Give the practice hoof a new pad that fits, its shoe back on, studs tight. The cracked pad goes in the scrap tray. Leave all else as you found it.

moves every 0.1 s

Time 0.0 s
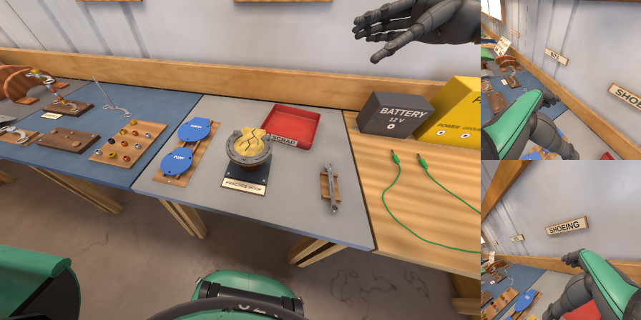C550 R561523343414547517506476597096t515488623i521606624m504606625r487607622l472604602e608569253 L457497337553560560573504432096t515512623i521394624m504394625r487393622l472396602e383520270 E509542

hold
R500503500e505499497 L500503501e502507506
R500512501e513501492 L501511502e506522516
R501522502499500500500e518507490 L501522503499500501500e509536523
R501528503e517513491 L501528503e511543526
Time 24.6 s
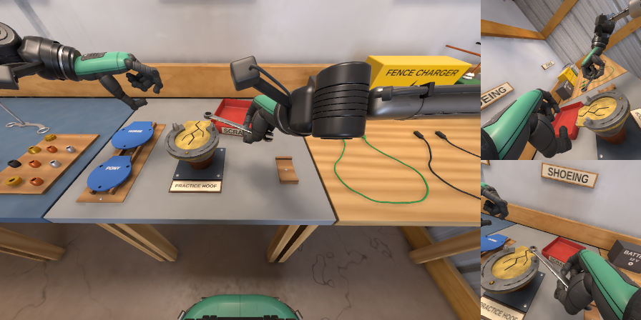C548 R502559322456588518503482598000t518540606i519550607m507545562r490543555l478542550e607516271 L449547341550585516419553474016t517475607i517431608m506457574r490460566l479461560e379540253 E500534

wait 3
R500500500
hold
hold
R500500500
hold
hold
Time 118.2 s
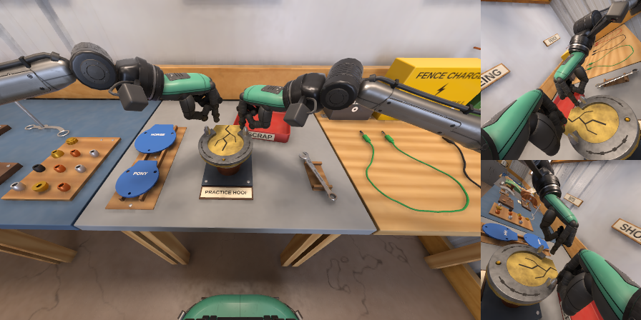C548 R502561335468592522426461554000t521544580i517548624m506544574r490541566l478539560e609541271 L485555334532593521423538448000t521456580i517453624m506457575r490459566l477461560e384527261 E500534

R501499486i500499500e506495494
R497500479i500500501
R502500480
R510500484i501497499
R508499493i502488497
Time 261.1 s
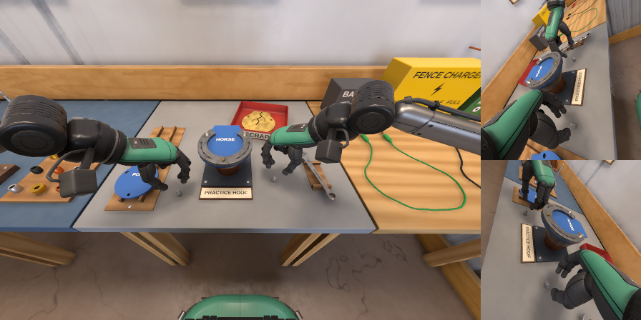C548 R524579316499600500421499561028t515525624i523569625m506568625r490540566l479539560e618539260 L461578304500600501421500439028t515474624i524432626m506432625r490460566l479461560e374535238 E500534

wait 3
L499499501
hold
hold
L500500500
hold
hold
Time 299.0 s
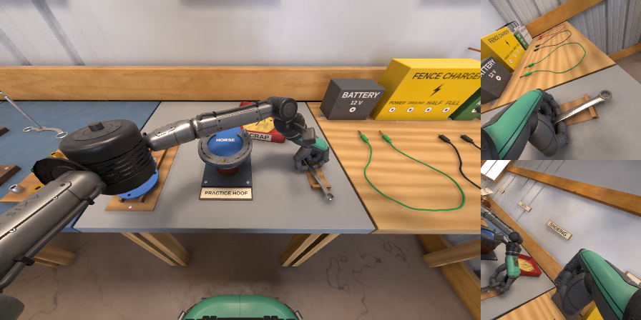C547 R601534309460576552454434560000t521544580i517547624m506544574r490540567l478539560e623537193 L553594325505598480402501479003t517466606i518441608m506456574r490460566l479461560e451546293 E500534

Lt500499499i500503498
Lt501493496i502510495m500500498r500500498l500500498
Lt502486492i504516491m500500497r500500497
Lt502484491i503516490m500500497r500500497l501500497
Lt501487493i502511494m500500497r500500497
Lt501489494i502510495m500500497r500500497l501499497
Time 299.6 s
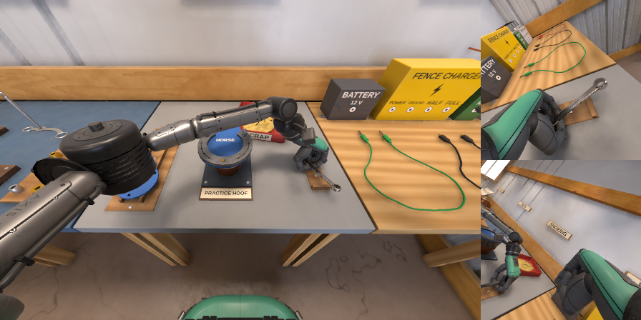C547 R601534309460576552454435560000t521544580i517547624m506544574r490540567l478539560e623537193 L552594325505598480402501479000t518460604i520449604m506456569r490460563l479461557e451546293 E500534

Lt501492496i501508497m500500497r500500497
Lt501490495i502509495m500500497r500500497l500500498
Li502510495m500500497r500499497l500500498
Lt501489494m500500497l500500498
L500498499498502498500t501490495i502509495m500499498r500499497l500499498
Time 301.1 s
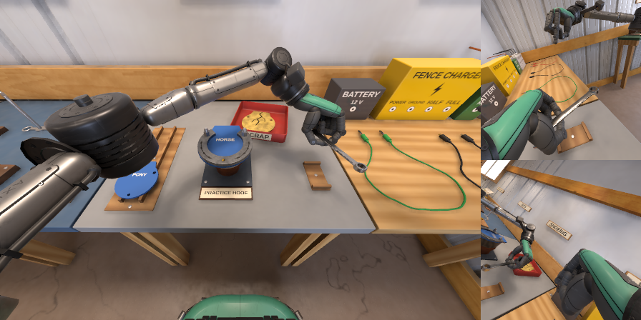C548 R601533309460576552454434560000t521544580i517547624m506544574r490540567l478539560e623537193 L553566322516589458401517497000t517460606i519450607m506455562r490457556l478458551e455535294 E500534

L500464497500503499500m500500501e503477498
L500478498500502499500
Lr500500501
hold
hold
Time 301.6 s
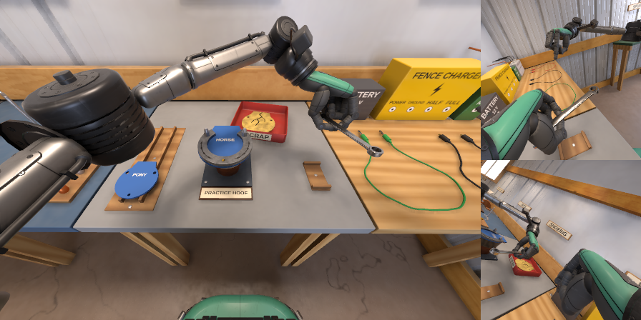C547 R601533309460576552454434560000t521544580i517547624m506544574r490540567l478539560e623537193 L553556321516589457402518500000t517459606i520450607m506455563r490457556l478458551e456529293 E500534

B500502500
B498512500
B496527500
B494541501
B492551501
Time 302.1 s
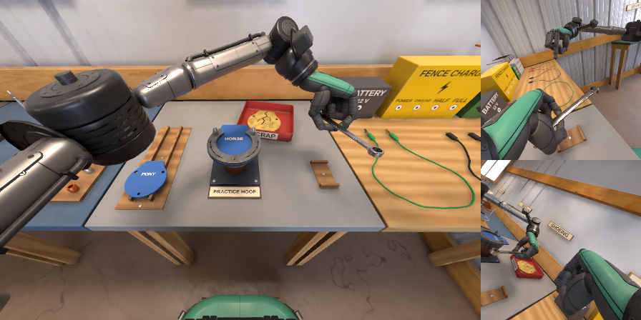C548 R600534309459575551454434560000t521544580i517547624m506544574r490540567l478539560e621537192 L553556320515589457402517501000t517459606i520450607m506455563r490457556l478458551e455529293 E500534

B491556501
B491556501
B493550501
B494540501
B496526501
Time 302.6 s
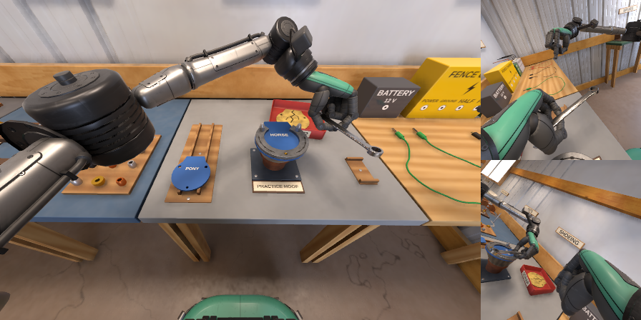C547 R601533309460576552453435560000t521544580i517547624m506544574r490540567l478539560e622537193 L553556321516589457402518500000t517459606i520450607m506455563r490457556l478458551e455529293 E500534

B498511501
hold
hold
hold
hold
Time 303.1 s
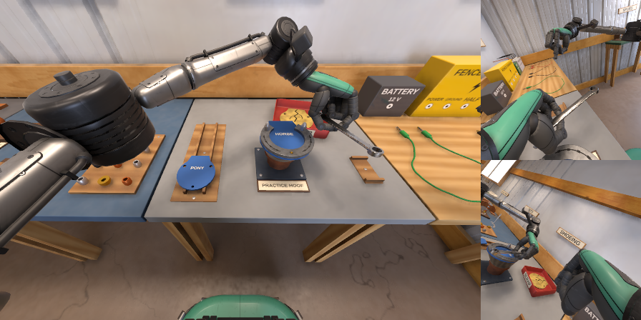C548 R601534309459575551454434560000t521544580i517547624m506544574r490540567l478539560e622537192 L553556321516589457402518500000t517459606i520450607m506455563r490457556l478458551e455529293 E500534

hold
hold
hold
hold
hold
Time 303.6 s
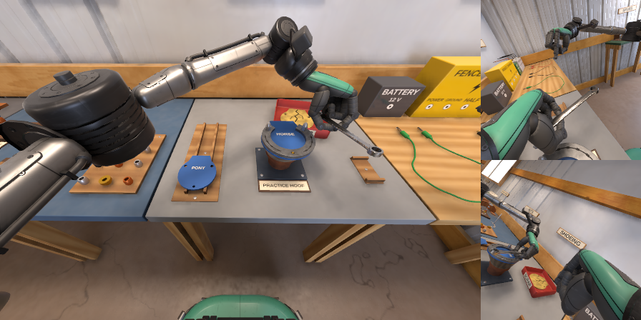C548 R601533309460576552454434560000t521544580i517547624m506544574r490540567l478539560e623537193 L553556321516589457402518500000t517459606i520450607m506455563r490457556l478458551e456529293 E500534

hold
R488503508499496499500 L493499503500495500500
R476507517499492498500 L487500505500489500500
R464510526498488497500 L480500509500484500500
R458512530498486497500 L476500510500482500500
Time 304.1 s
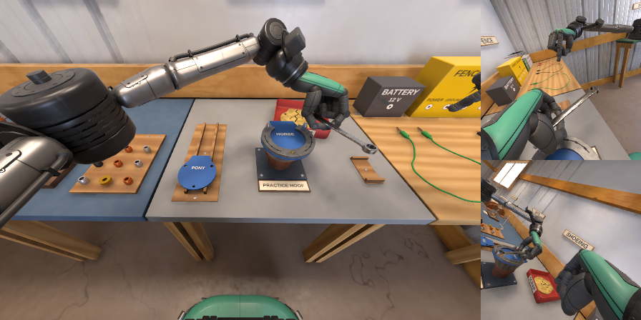C547 R594535313457577548448436557000t521544580i517547624m506544574r490540567l478539560e626536201 L550556322520589459402518491000t517459606i520450607m506455563r490457556l478458551e446529294 E500534

R456513531498485497500 L475499511500482500500
R456513531499485497500 L476499510499482500500e462490495
R456512531499485497500 L477499509499481500500
R456512531498485497500 L476499509500481500500
R456512531498485497500 L476500509500481500500
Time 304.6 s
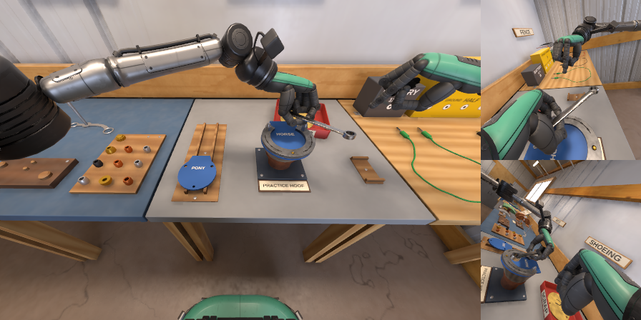C547 R569543330450581530430442541000t521544580i517547624m506544574r490540567l478539560e629532228 L537556328534589469412518456000t517459606i520450607m506455563r490457556l478458551e426525291 E500534

R456512530498486497500 L477499509500481500500
R461511527499487498500 L477500507500481500500
R469509522499490498500 L477500505500481500500e475476484
R482505512500494499500 L476500501500481500500e478469482
L477499497499482500500
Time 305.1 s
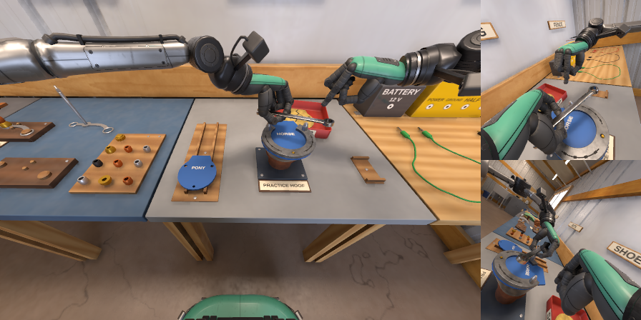C548 R552548342449584517420446527000t521544580i517547624m506544574r490540567l478539560e623532251 L525557332542589482432518429000t517459606i520450607m506455563r490457556l478458551e413513283 E500534

L477499493499482500500
L477500491499481500500
L476501491499481501500
L476502491499481501500
L476502491499481500500e484496485
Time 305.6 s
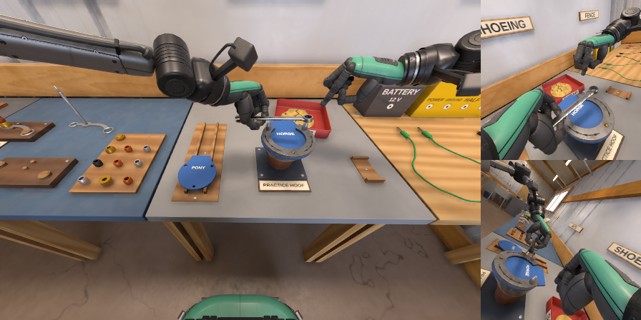C548 R551548342448584518421445526000t521544580i517547624m506544574r490540567l478539560e623532251 L513557329546589496459517411000t517459606i520450607m506455563r490457556l478458551e406498272 E500534

L477501492500481500500
L476501493500481500500
L477501493500481500500
L480501493499483500500
R500499500 L484500494499486500500
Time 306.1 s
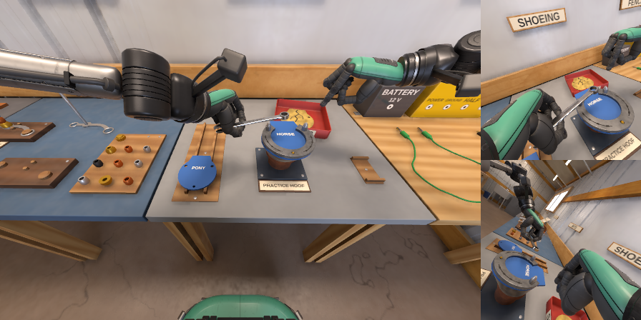C548 R551548342448584518421445527000t521544580i517547624m506544574r490540567l478539560e623532251 L502558327546588510487518402000t517459606i520450607m506455563r490457556l478458551e398501267 E500534

L490500497500492501500
hold
L500500500
hold
L500500499499499500500e502496499
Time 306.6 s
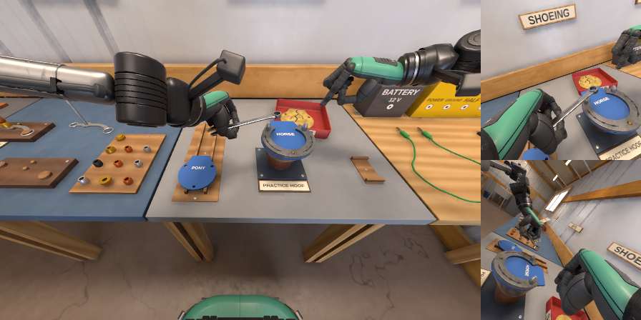C548 R551548342448584518421445527000t521544580i517547624m506544574r490540567l478539560e622532251 L498558326544589515497518402000t517459606i520450607m506455563r490457556l478458551e397501266 E500534

L500501498498495501500e507493502
L500504497497490503500
L500505497495486505500
L500507496494484506500
L500507497495486506500
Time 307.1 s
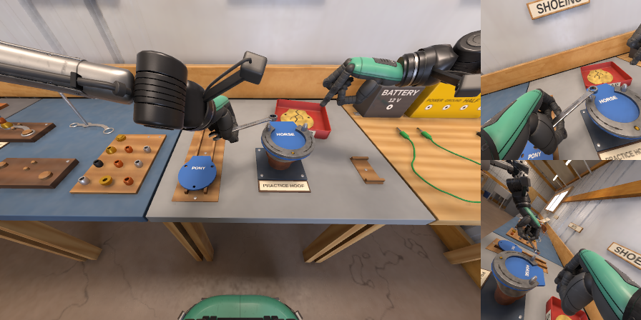C547 R551548342448584518420445526000t521544580i517547624m506544574r490540567l478539560e623532252 L498560325537591516512512401000t517459606i520450607m506455563r490457556l478458551e404496269 E500534

L500508497496489505500e521489507
L500509499496494505500
L500510499496498505500
L498508500494501501500
L497503501493503497500
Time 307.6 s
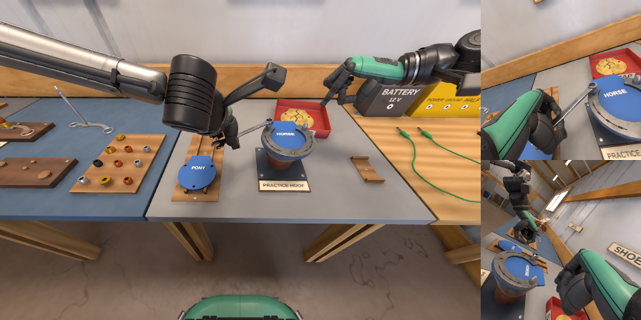C548 R551548342448584518421445527000t521544580i517547624m506544574r490540567l478539560e622532251 L497566324527595512523505403000t517459606i520450607m506455563r490457556l478458551e411494272 E500534

L499500503498504498500
L501499504506504503500
L500500503510504506500
L497500501510504505500
L498500502502504501500t503485491i503513491
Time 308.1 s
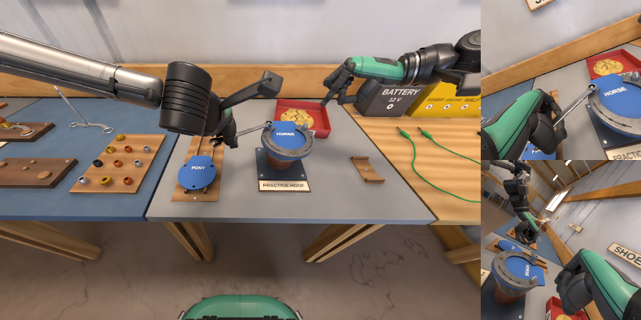C548 R551548342448584518421445527000t521544580i517547624m506544574r490540567l478539560e622532251 L497566325525595515517511402000t517459606i520450607m506455563r490457556l478458551e410495272 E500534

L500500504494503497500t502489494i502509494r500500499
L499499504490503495500t502492496i501506496e491504497
L496500502491503495500e489504495
L498499502498504499500
L501500502505503502500i501507495
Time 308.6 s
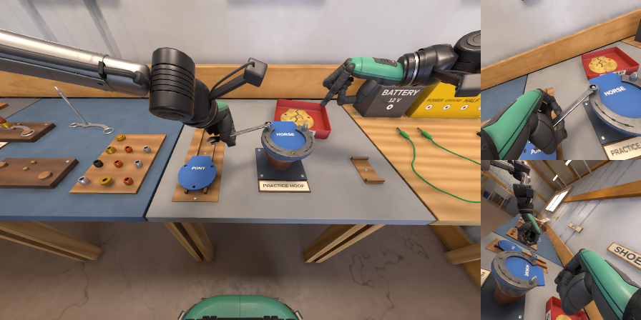C547 R551548342448584518421445527000t521544580i517547624m506544574r490540567l478539560e623532252 L496566327530595505511502401000t517460607i520450608m506455563r490457556l478458551e406497271 E500534

L502501498508498504500
L501502494507493503500t502492495
L502502493500493500500
L503502496495495497500
L501501500496499498500
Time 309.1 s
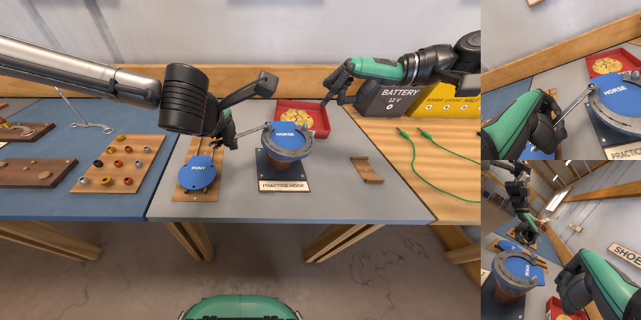C547 R551548342448584518421445526000t521544580i517547624m506544574r490540567l478539560e622532252 L497567325528595512517507402000t517460606i520450607m506455563r490457556l478458551e409496272 E500534

L498500503500503500500
L498499502502504501500
hold
hold
hold
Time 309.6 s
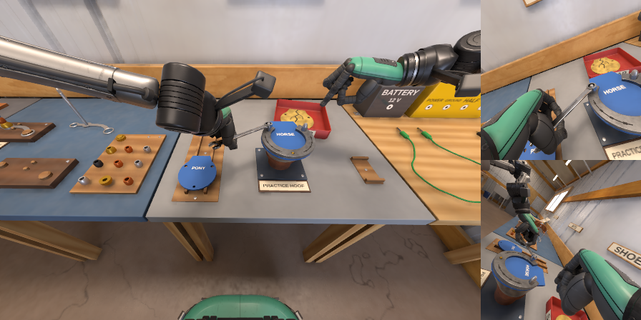C547 R551548342448584518421445526000t521544580i517547624m506544574r490540567l478539560e622532252 L497567326528595511514508401000t517460606i520450607m506455563r490457556l478458551e408496272 E500534

hold
L499499500m500500499
L498499500
hold
hold
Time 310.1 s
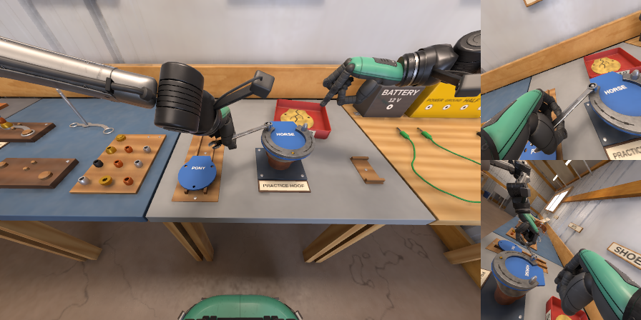C547 R551548342448584518421445527000t521544580i517547624m506544574r490540567l478539560e622532252 L496567326528595511514508401000t517460606i520450607m506455562r490457556l478458551e408496272 E500534

hold
L500500501503505498500
L499501502506511495500
L498503502508514493500e477514491
L497503502508515493500t502490495i502508495
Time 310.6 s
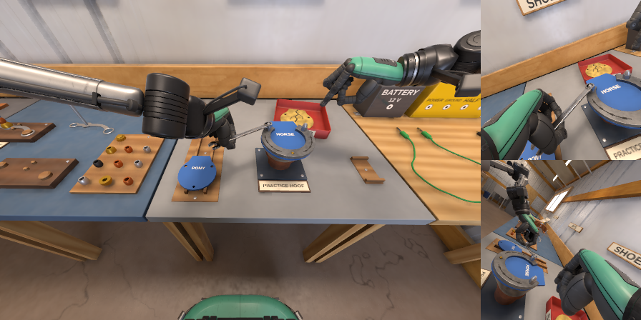C547 R551548342448584518421445527000t521544580i517547624m506544574r490540567l478539560e622532252 L496568327535593514502514401000t517460606i520450607m506455562r490457556l478458551e402500270 E500534

L498502502508515493500t502488493i502510493
L499502502508513494500t502487492i503513492
L500501499506506494500t503485490i503514490
L500500497505499495500t503486491i503513491
L501499496509496497500t502490494i502509494
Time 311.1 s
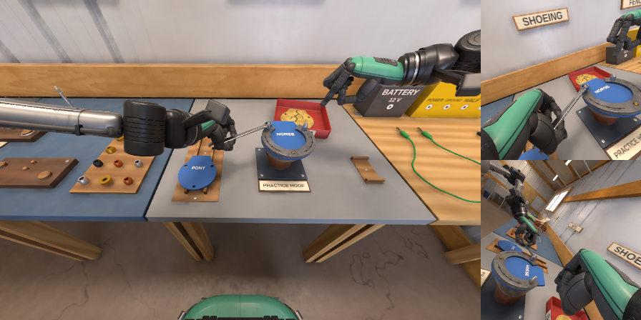C548 R551548342448584518421445527000t521544580i517547624m506544574r490540567l478539560e623532251 L496568327546587517488525404000t517460606i519450608m506455562r490457556l478458551e394509267 E500534

L501498497512496498500t501492496i501506496
L500498500505500495500m500500501
L499498503495504490500
L499497504489505487500t502491495i502507495e491503490
L499497503489504488500t502492495
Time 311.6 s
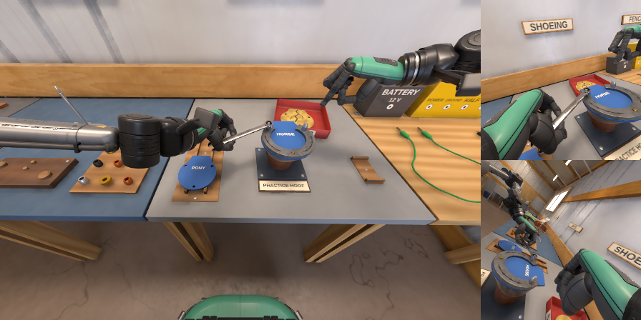C548 R551548342448584518421445527000t521544580i517547624m506544574r490540567l478539560e623532251 L497567327556580519492529405000t517460607i519450608m506455563r490457556l478458551e390514265 E500534

L500497500499500493500t502490494i502508494
L500498497510496497500t502488493i502510493
L501498497513496498500t503486491i503512491
L500497500510499497500i503511492
L500498501505501497500t502488493i502510493
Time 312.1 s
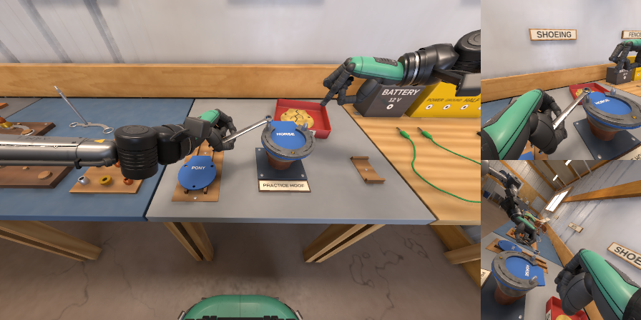C548 R551548342448584518421445527000t521544580i517547624m506544574r490540567l478539560e623532252 L497566327562573528496538408000t517459606i519450608m506455563r490457556l478458551e387521264 E500534

Lt502487492i502511492
Li503513491
Lt502489493i502511493
L500499499500500501500t502487492i502511492
L500495499497499504500t503486491i503512491
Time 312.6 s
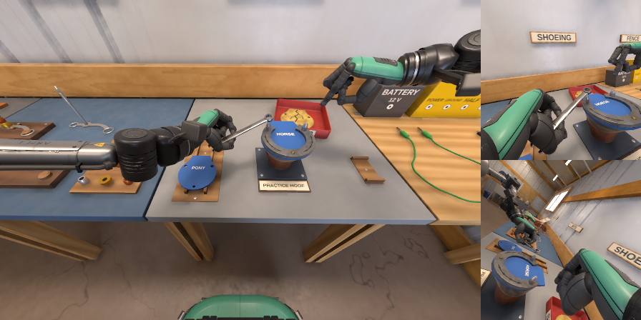C548 R551548342448584518421445527000t521544580i517547624m506544574r490540567l478539560e623532251 L497566328563572528496540408000t517459607i520450608m506455563r490457556l478458551e387522264 E500534

L501491498494497507500t503484490i503513490
L503487497491496511500t503482487i504517487
L503486495489496513500e520457503
L503486495489496513500
L502489496491496510500
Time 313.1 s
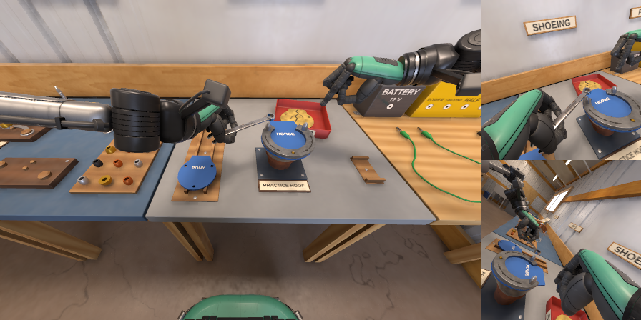C548 R551548342448584518421445527000t521544580i517547624m506544574r490540567l478539560e622532251 L497561326548586520497525403000t517459606i519450608m506455563r490457556l478458551e394505265 E500534

L501493498495498506500
hold
L499499500
hold
hold
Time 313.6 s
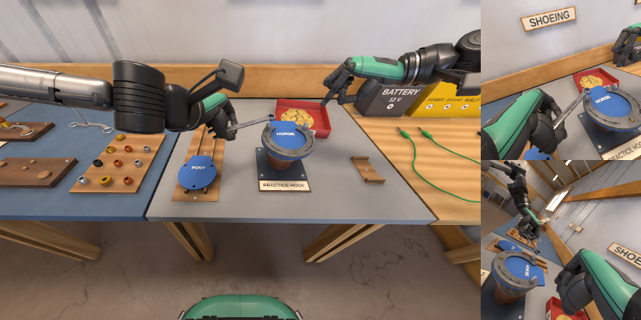C548 R551548342448584518421445527000t521544580i517547624m506544574r490540567l478539560e623532251 L498559325543589517497521402000t517459606i519450608m506455563r490457556l478458551e397501266 E500534

hold
L498502504499504500500
L496505508499507500500
L495508508499507502500
L496509505499504504500
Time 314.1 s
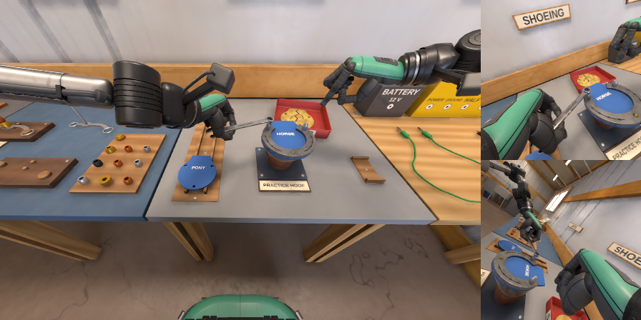C548 R551548342448584518420445527000t521544580i517547624m506544574r490540567l478539560e623532251 L496562328542590513489519402000t517459606i519450608m506455563r490457556l478458551e396503265 E500534

L499509502499502506500
L500508501498501506500t503485490i503513490
L499506501494501504500r500500501e508491502
L498502501491502502500l500500501
L500499503497503502500t503484490
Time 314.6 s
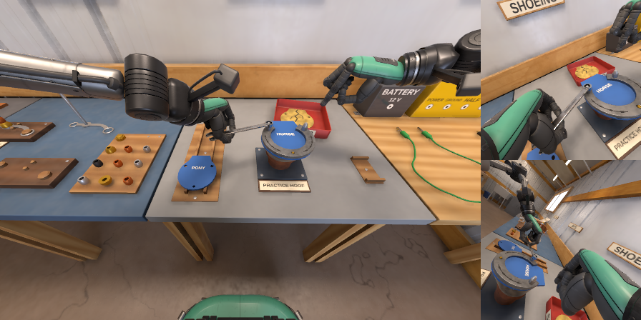C548 R551548342448584518421445527000t521544580i517547624m506544574r490540567l478539560e622532251 L495565328536593503485509402000t517459607i519450608m506455563r490457557l478458551e399500267 E500534

L502499504506504503500
L500500503511505504500l501500500
L497500502510505504500m500501501
L498500502502504501500t503485490
L501500503494503498500t502488493i502510493
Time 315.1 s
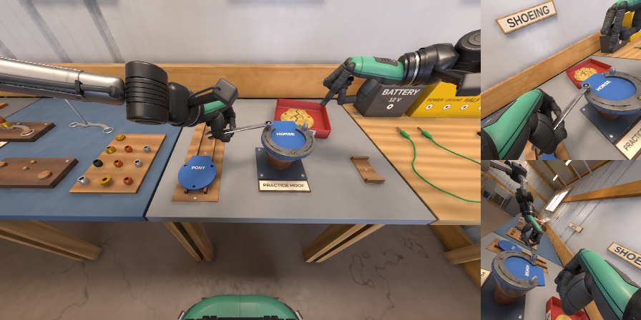C548 R551548342448584518421445527000t521544580i517547624m506544574r490540567l478539560e623532252 L495565330532594510477518404000t517459607i519450608m506456564r490457557l478458551e398501267 E500534

L500500504490502496500t502492495i502507495m500499500r500500499
L497500503490502497500t501493496i501506496e496507501
L499499503498504499500
L501499502506504501500t502492495i502507495
L502501497509499502500
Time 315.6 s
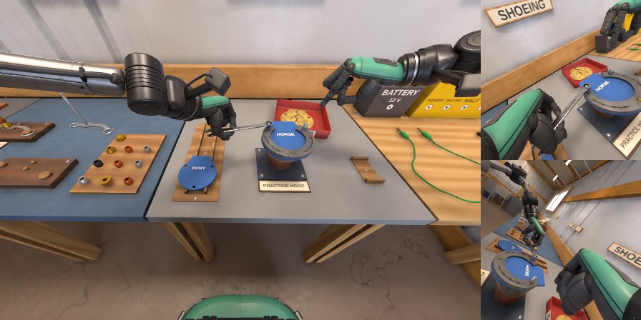C547 R551548342448584518420445527000t521544580i517547624m506544574r490540567l478539560e623532252 L495566332534594504472515405000t517459606i519450608m506455564r490457556l478458551e398503267 E500534

L500502493507493502500t502491495m500500499
L501502493500492500500
L502501496494495498500
L501501500495500499500
L499500503500503500500
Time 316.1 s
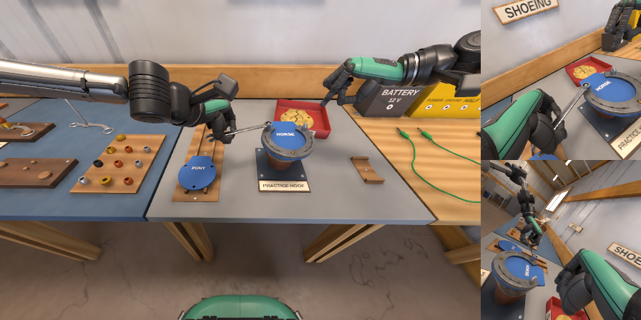C547 R551548342448584518421445527000t521544580i517547624m506544574r490540567l478539560e622532252 L495567330534594506479514403000t517459606i519450608m506455563r490457556l478458551e398503268 E500534

L498500502502503501500l500500499
hold
hold
hold
L500502501502503496500
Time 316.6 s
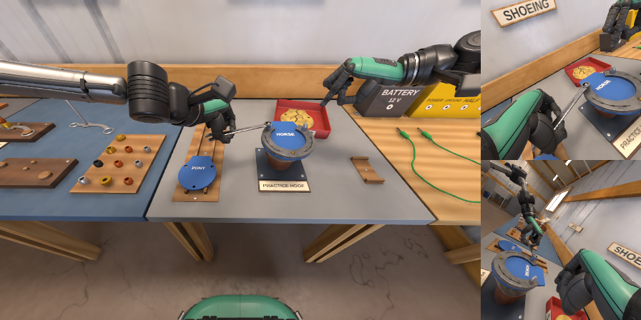C547 R551548342448584518421445527000t521544580i517547624m506544574r490540567l478539560e622532252 L495567330534594507477515404000t517459606i519450608m506455563r490457556l478458550e397504268 E500534

L499504502503506493500
L498505502504507491500
L498504501504506491500
L500503498503502492500
L501500496503497494500t502489494i502509494
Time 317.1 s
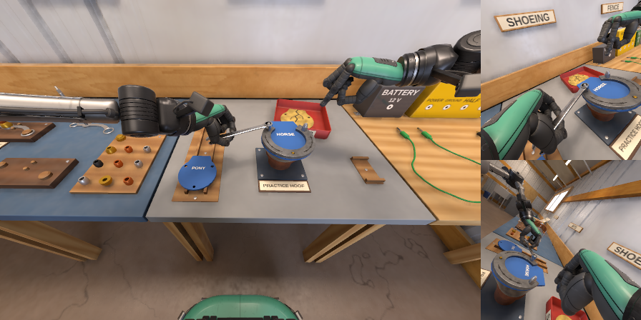C547 R551548342448584518421445527000t521544580i517547624m506544574r490540567l478539560e623532252 L495569331547588509472524407000t517459606i519450608m506455563r490457556l478458550e391512266 E500534

L501498496508495496500t502488492i502511492
L500498497512496497500t503486491i503512491
L499498500504500494500t503484490i503514490e494512497
L499498503493504491500t503483488i503515488
L499497504487505489500t504482488i504516488
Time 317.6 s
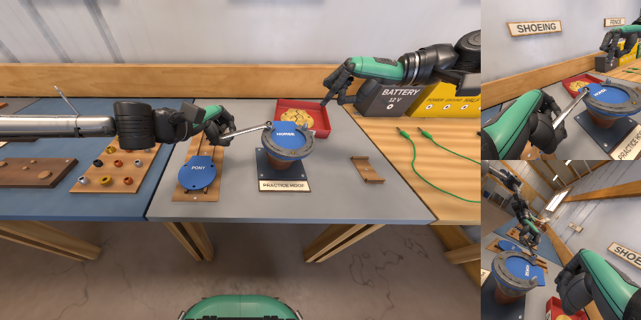C548 R551548342448584518421445527000t521544580i517547624m506544574r490540567l478539560e623532251 L496568331557582512476529407000t517459606i519450608m506455562r490457556l478458550e388518264 E500534

L500497503488504489500i504517487
L501497500498500493500i503516488
L500498497509496496500t503483489i503515489
L499498498512496496500l500500501
L499497501510499495500t504482488i504517487
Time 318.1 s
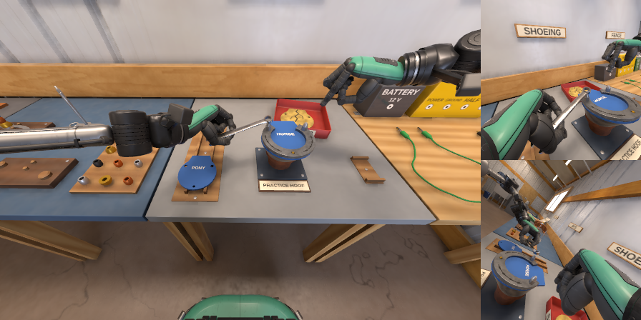C548 R551548342448584518421445527000t521544580i517547624m506544574r490540567l478539560e623532252 L496566331565574516481536409000t517459606i520450608m506455562r490457556l478458551e385525262 E500534

hold
L500499500
Ll501500500
hold
L500499500
